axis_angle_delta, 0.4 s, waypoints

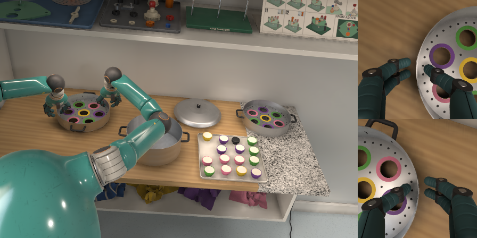R 654 -298 58, 41 6 -91, 15 -99 0, 22, tips 0 -20 145, 12 20 146, -12 20 146. L 619 -69 58, 42 6 -91, 14 -99 0, 22, tips 0 20 145, 12 -19 146, -12 -19 146. Base. Camera -778 -163 1097, 75 -26 -61, -25 -96 10

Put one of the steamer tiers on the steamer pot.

right position: 0.0 0.0 -0.2; rotation: 0.00 0.00 1.00 0.5; gripper: 2.1; thumb: 0.0 0.1 0.1; index: 0.0 -0.2 0.1; middle: 0.0 -0.2 0.1
left position: 0.0 0.1 -0.3; gripper: 2.2; thumb: 0.0 0.0 0.0; index: 0.0 0.2 0.1; middle: 0.0 0.2 0.1
base: 0.0 0.0 0.0
